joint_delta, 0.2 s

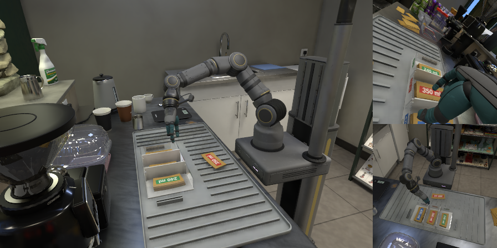R joints -121 -39 -112 91 4 59 -61, 499 49 106, -11 13 -98, 48 88 6, 28, tips 13 11 105, 13 67 105, 6 37 62. Torso joints 476. Base. Camera 632 835 509, -20 -89 -40, -97 24 -3

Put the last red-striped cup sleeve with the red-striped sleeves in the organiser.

R698633632690632383580501t500499500i500501500m500500500 B500500500
